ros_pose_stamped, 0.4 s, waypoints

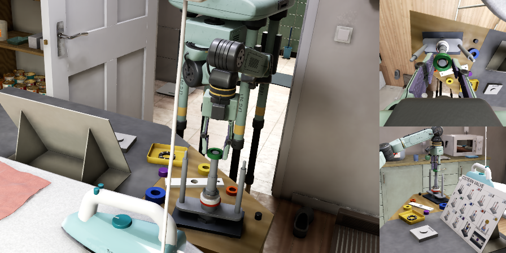R 747 327 227, -1 0 -100, 31 -95 0, 40. Camera 1670 732 760, -80 -42 -43, -50 86 8
pose: {position: {x: 0.7470, y: 0.3268, z: 0.2274}, orientation: {x: -0.987, y: -0.159, z: 0.003, w: 0.001}}
gripper: {position: 0.0404}

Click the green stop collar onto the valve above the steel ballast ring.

pose: {position: {x: 0.7469, y: 0.3268, z: 0.1625}, orientation: {x: -0.986, y: -0.164, z: -0.001, w: 0.000}}
gripper: {position: 0.0308}
